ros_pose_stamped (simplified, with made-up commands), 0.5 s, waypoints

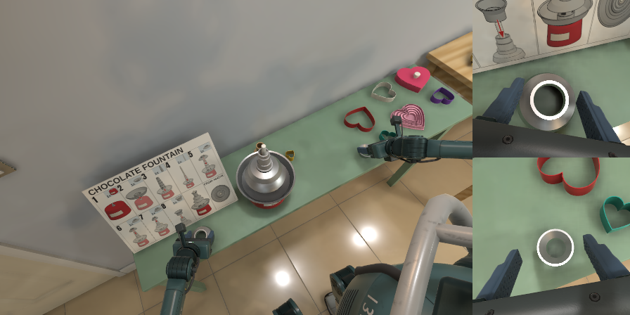R 457 -404 75, 57 -11 -82, -20 -98 -1, 80. L 482 287 36, 54 -29 -79, -47 -88 0, 68. Base. Camera 183 171 918, 50 -13 -86, -44 -89 -13
right_pose: {position: {x: 0.4574, y: -0.4044, z: 0.0749}, orientation: {x: 0.948, y: -0.096, z: 0.301, w: 0.026}}
right_gripper: {position: 0.0795}
left_pose: {position: {x: 0.4820, y: 0.2868, z: 0.0362}, orientation: {x: 0.916, y: -0.231, z: 0.317, w: 0.080}}
left_gripper: {position: 0.0683}
base: {forward: 0.0000, left: 0.0000, turn_left: 0.000}

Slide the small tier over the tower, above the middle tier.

right_pose: {position: {x: 0.4575, y: -0.4043, z: 0.0750}, orientation: {x: 0.948, y: -0.096, z: 0.301, w: 0.026}}
left_pose: {position: {x: 0.4819, y: 0.2868, z: 0.0362}, orientation: {x: 0.915, y: -0.236, z: 0.317, w: 0.081}}
left_gripper: {position: 0.0190}
base: {forward: -0.0001, left: 0.0000, turn_left: 0.000}
